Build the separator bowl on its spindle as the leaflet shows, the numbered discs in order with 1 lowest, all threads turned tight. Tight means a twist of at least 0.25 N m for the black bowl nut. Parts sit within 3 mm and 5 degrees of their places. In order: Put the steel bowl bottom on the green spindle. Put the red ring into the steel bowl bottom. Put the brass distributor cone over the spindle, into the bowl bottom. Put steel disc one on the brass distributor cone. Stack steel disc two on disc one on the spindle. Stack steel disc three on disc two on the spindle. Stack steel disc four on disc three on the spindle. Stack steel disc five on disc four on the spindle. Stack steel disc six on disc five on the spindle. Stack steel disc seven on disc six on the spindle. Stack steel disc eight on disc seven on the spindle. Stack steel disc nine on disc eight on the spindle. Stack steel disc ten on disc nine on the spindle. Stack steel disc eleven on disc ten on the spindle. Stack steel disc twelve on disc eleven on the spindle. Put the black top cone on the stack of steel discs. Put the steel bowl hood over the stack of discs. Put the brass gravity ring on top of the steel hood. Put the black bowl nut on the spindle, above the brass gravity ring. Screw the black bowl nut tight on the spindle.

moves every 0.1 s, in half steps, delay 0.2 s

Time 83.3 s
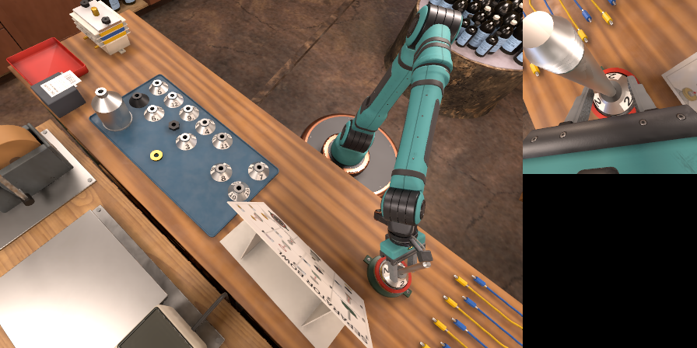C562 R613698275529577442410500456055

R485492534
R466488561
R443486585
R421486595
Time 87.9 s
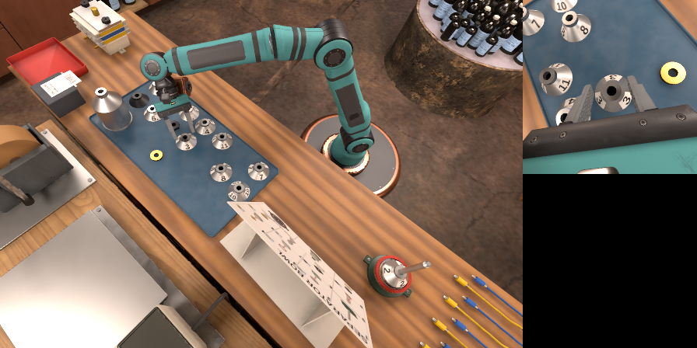C562 R445707389532576443413500451055

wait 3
R502498499
hold
hold
R504506499
R504514499502500500500
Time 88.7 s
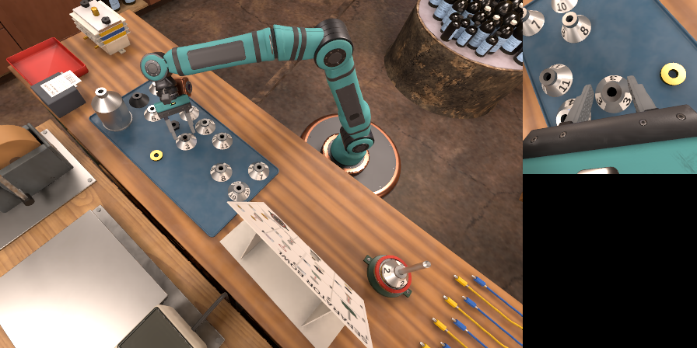C562 R445707388532576443413500451055

R504520499
R502520500
R502512500
hold
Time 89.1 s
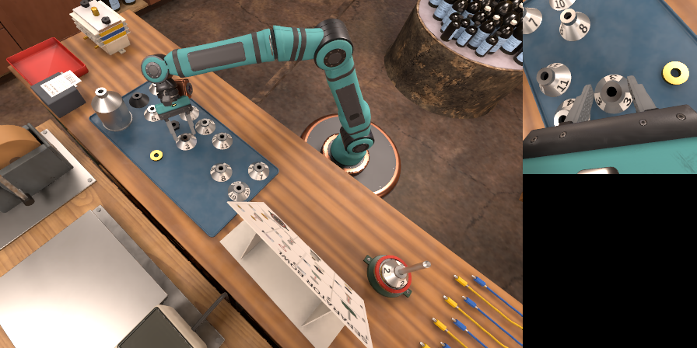C562 R445709388532576444413500451055

hold
R502496499500500500460
R502498499500500500460
R502498499500500500460
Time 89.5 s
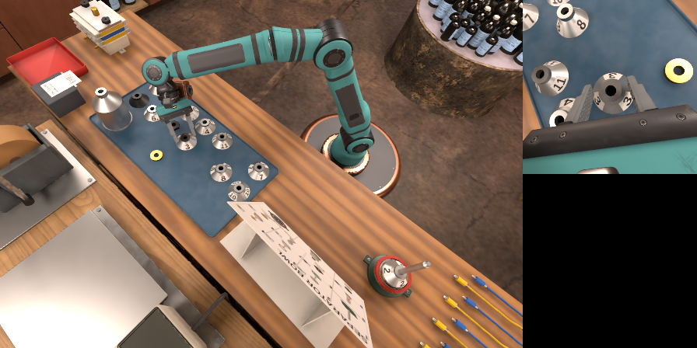C562 R445711388532577444413500451055

R502498500500500500468
R502494499
R504474499
R509446496
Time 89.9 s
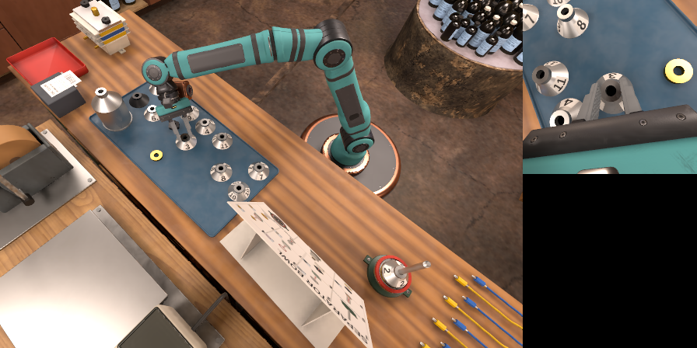C562 R445711388532576444413500451031

R529418484
R551406467
R579418447498500500500
R599438434
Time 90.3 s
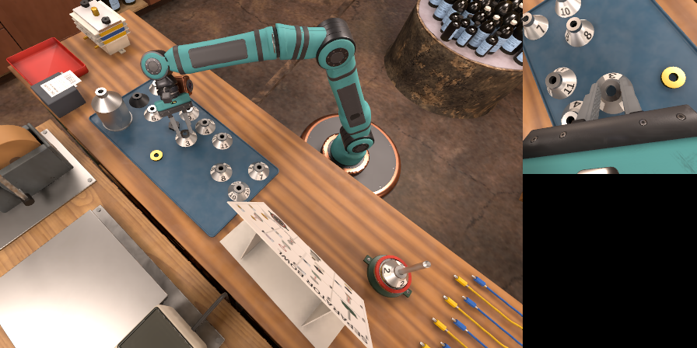C562 R447702387532577444413500451031

R610456428498502500500
R615462425498502500500
R615462425
R616464425499500498500
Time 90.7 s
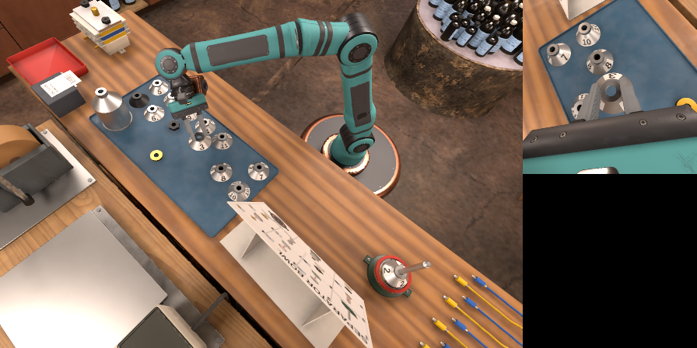C562 R463692376532576443413500451031

R616464424
R616464425498500500500
R617464425498502500500
R617464425
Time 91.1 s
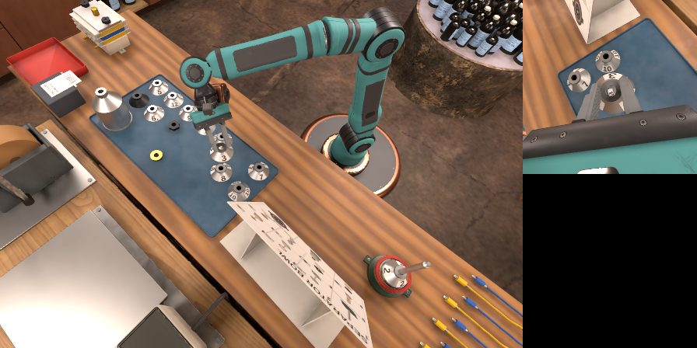C562 R483686363532575443412501452031

R616464425498502500500
R616464424496500499500
R616464426
R615464426
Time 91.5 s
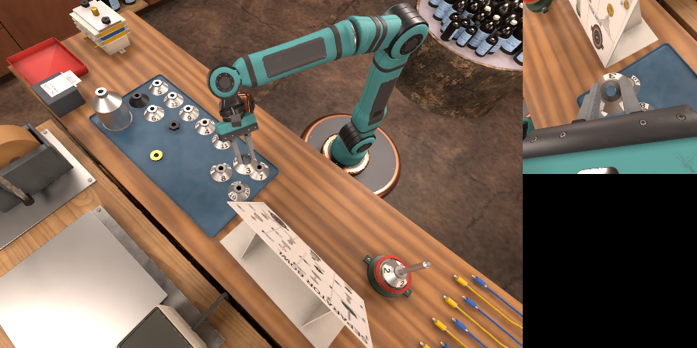C562 R503681350531575442412500453031

R613464425498502498500
R615464426
R615464426
R615464426498500500500
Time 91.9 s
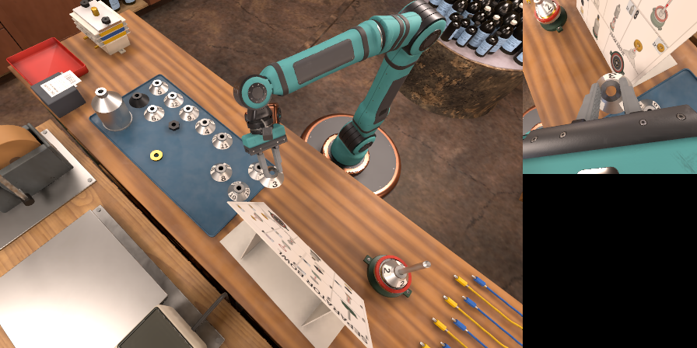C562 R522675337532574441412500453031

R615464426496500499500
R615464425
R615462425
R615464425498502500500
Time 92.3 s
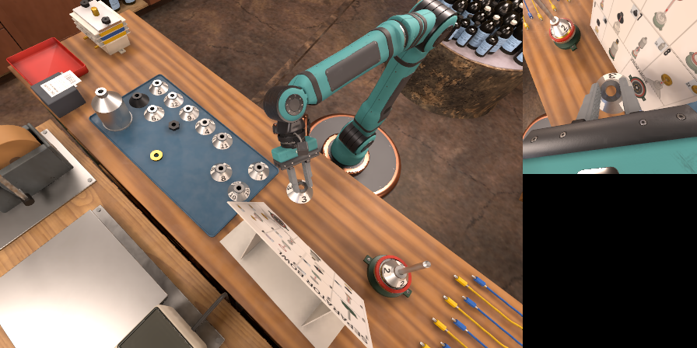C562 R541670324532573440411500454031

R615464425
R614464427496502499500
R614464426
R614464426496500497500
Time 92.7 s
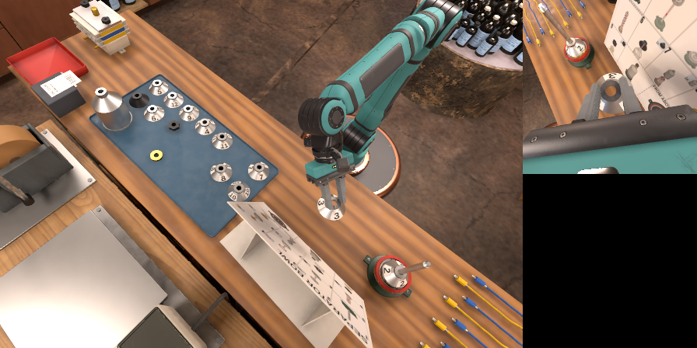C562 R561664311531573439411500455031

R616462426
R614462426
R614466424496500499500
R616470425
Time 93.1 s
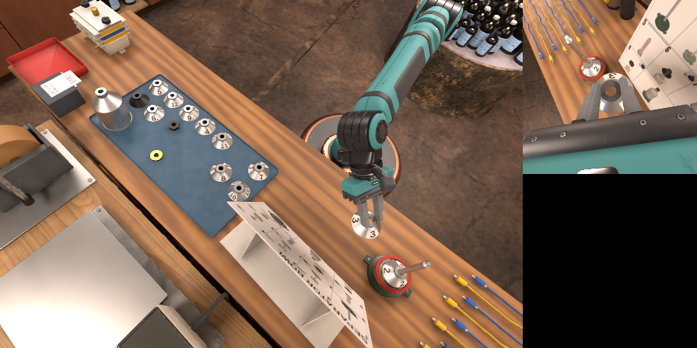C562 R580658298531572438411500455031

R616478425
R614486426
R600504433
R581520447
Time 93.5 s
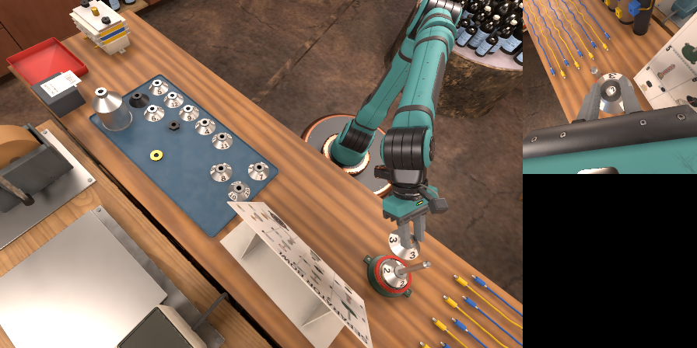C562 R600654285531571437411500455031

R552534468
R526538485
R509528496
hold
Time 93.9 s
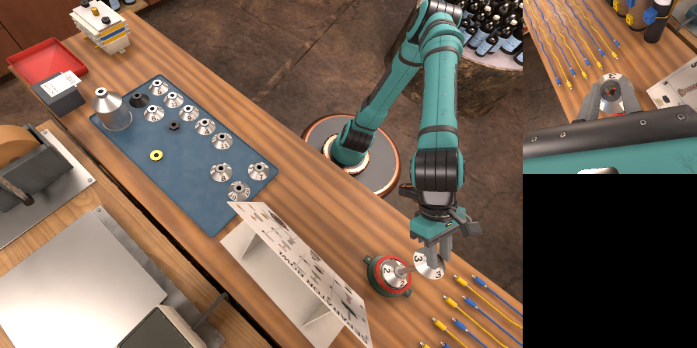C562 R613658276532571437411500455031

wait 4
R499496504
R499496506
hold
R499496506
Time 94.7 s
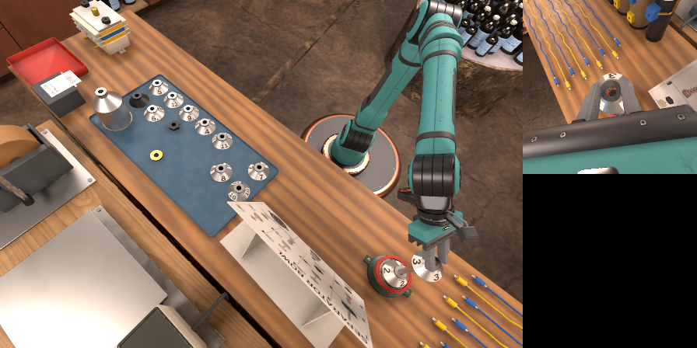C562 R614661276532571437411500455031

hold
hold
hold
R500506502500502500500
R500516502
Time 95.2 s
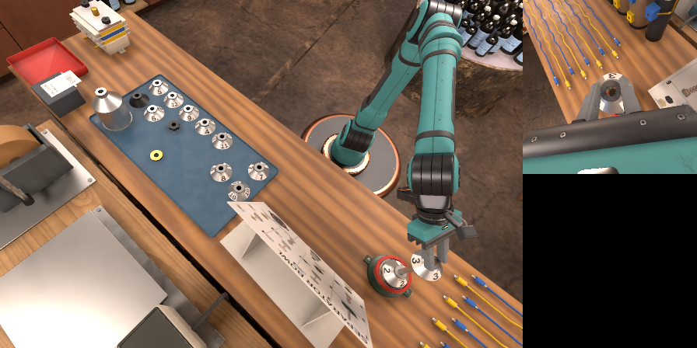C562 R613661276532571437411500455031

R500522502
R499522506
R499522506
R501520506
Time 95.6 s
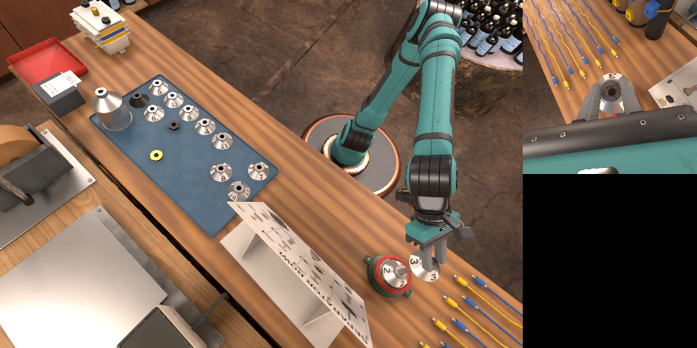C562 R613663276531571437410500456031

R499512506502500500500
R499504506
hold
hold
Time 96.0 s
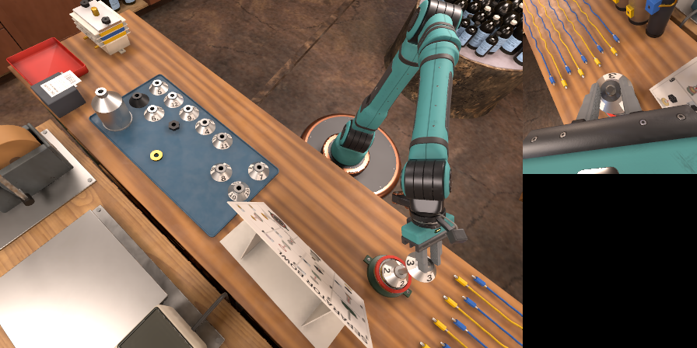C562 R613667276531571437410500456031

R501514504507500504500
R502532502513500507500
R502554500513500507500
R502568500509500504500
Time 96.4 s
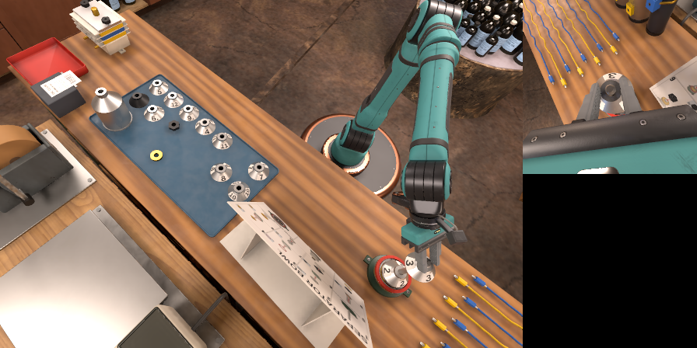C562 R613669276531573438410500456031

R502580500506500503500
R502584502
R501588504
R501584504
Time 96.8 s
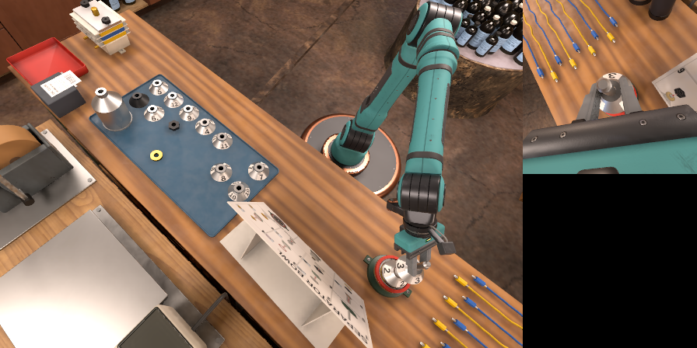C562 R613681276529577443410500456031

R502564502
R502540502
R502518502
hold
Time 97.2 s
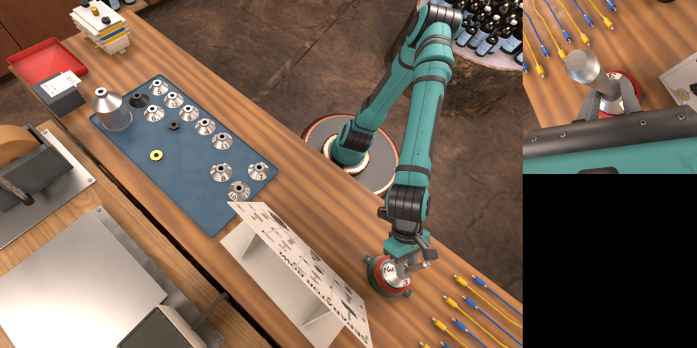C562 R613695276528577443410500456031

hold
R500498502500500500523
hold
hold
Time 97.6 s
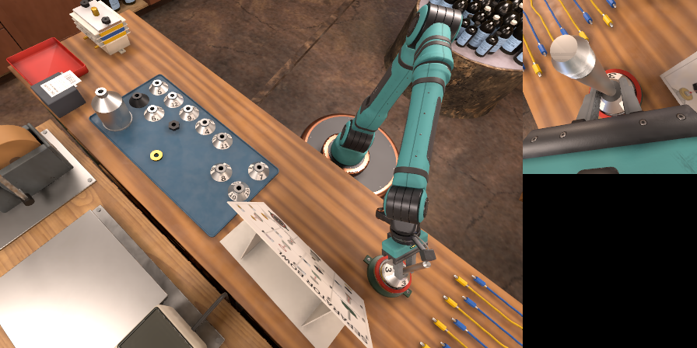C562 R613696276528577443410500456031

hold
R499496508
R489494526
R477490551
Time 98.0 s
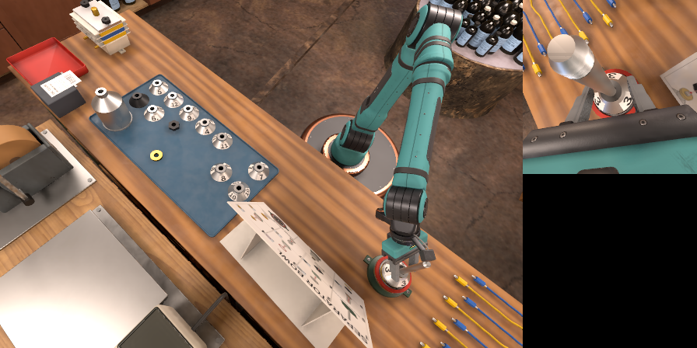C562 R613696276528577443410500456054

R453486579
R432488597
R412492604
R401498600
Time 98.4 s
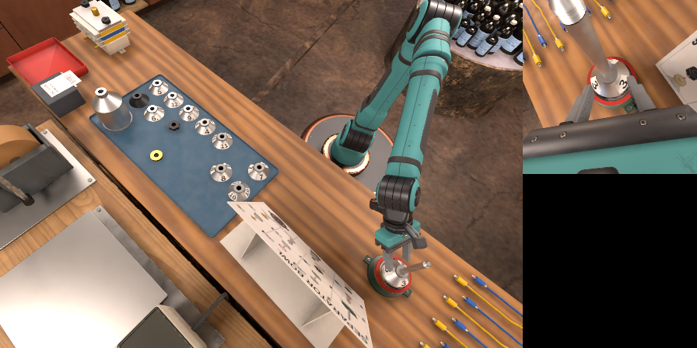C562 R608695284528577443410500456054

R395500595
R391504594
R389504593
R389502593
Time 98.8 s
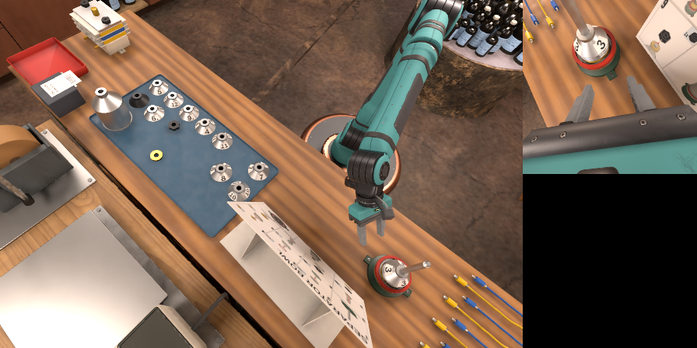C562 R591695301529577442411500455054

R389504591
R389504591
R387504591
R387504591
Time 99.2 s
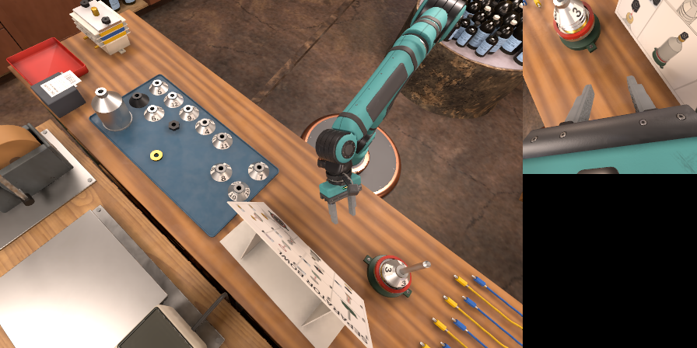C562 R573696316529576442411500455054

R387504591
R389504591
R389504593500500500500
R389504593
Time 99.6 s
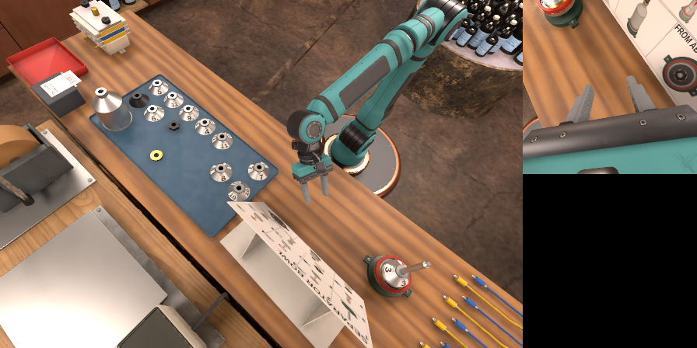C562 R553697332529576442411500455054

R387504591
R389504591502500500500
R389504591
R389504591
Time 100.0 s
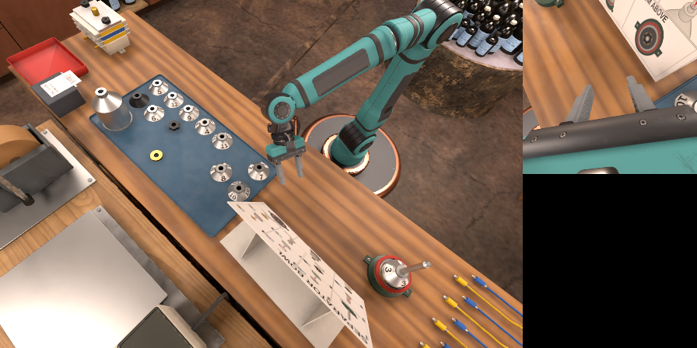C562 R534697347529576442411500455054

R388504592
R389504590
R389506590
R389504590
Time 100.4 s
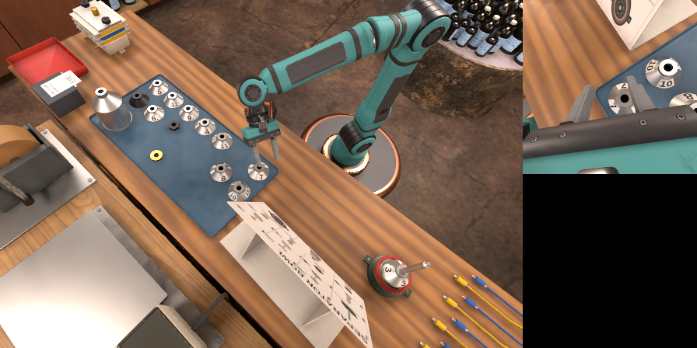C562 R516698363529576442411500455054

R389504590
R389504590
R389504590
R389504590
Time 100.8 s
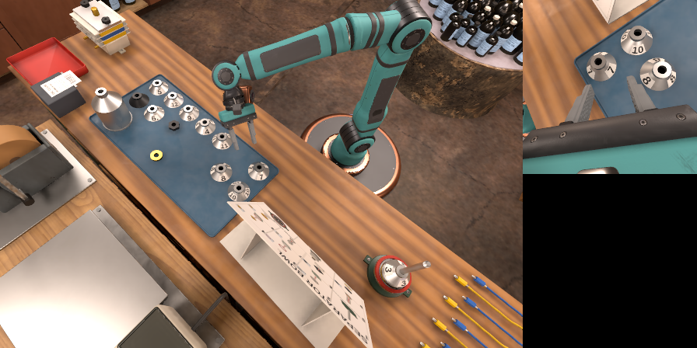C562 R497699378529576442411500455054

R389504590
R391506589
R396512584
R405518577
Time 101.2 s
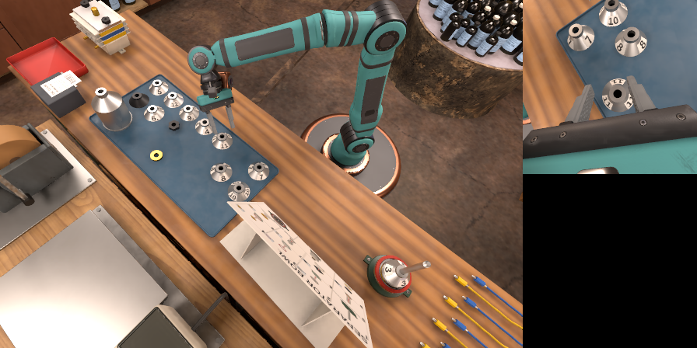C562 R477700393529576442411500455054

R432528556
R461532533
R485524513
hold
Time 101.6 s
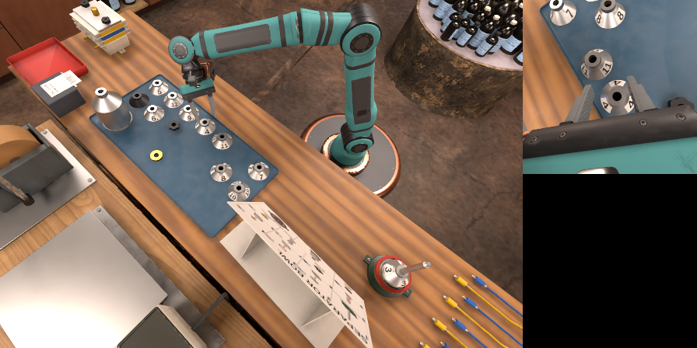C562 R462704406529576443411500455054

R500502500
hold
R502498500
hold
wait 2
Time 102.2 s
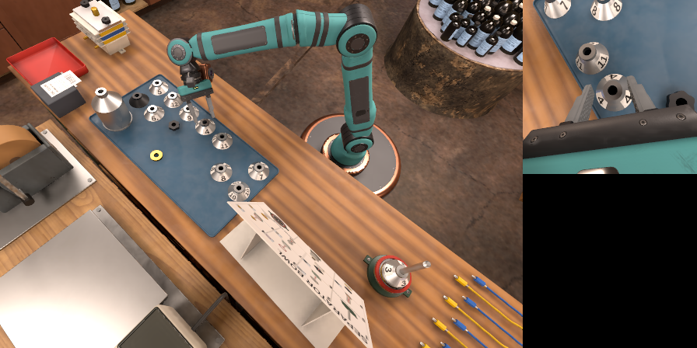C562 R461706407529577443411500455054

R505498497
hold
hold
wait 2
R502506498
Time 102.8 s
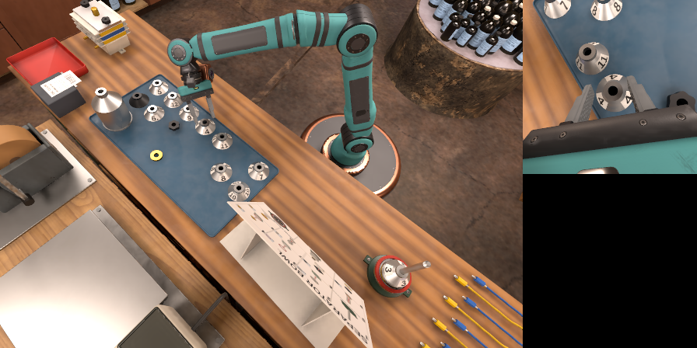C562 R461707407529577443411500455054

R503514496
R503520496
R501518496
R502512498
R502504498
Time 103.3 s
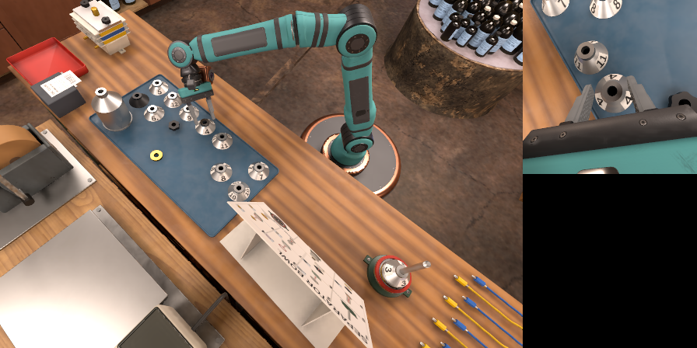C562 R461709406529577443411500455054

hold
R502496498500500500460
R502496500500500500460
R502496500500500500460
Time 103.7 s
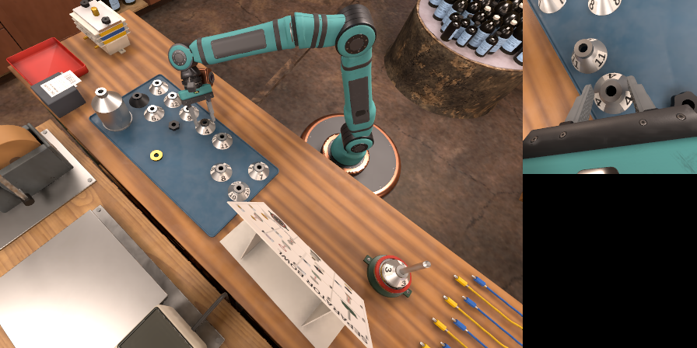C562 R461711406529577443411500455054

R502498500500500500469
R502494498
R504474499
R507448495
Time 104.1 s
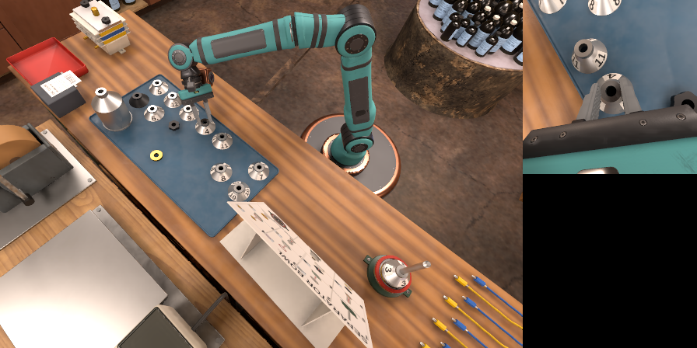C562 R461711406529576443411500455031

R526420481
R546408462
R573418441498500500500
R590436426
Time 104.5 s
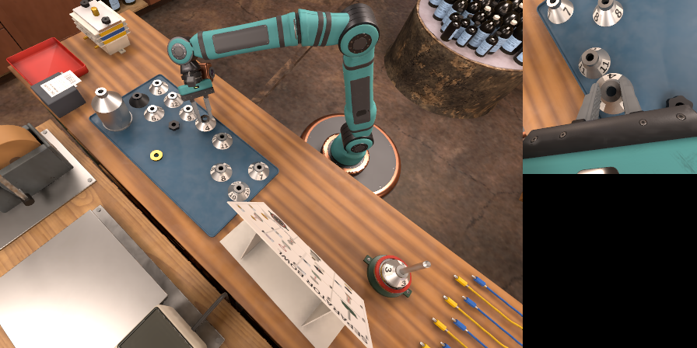C562 R463702404529577443411501455031

R600454415496500499500
R604462414
R606464413
R606464413498500500500
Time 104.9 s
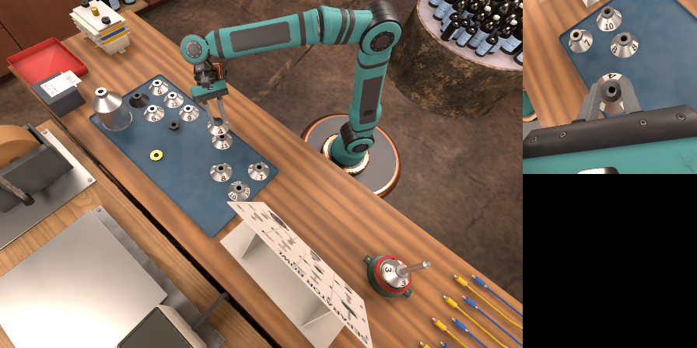C562 R477692392529576442411500455031

R606464412
R604464412
R604464412498500498500
R604464412
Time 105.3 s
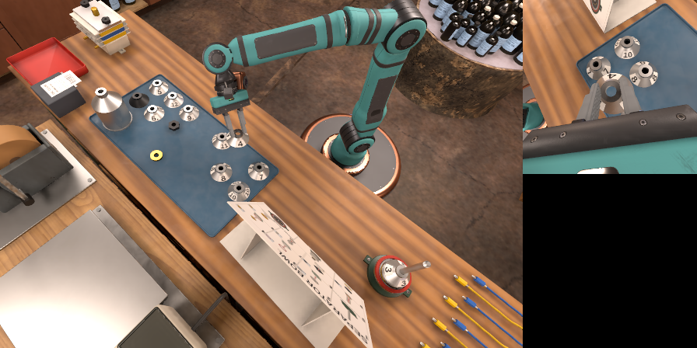C562 R495686377529575441410500455031

R607464413496500499500
R607464413
R607464413
R605462412
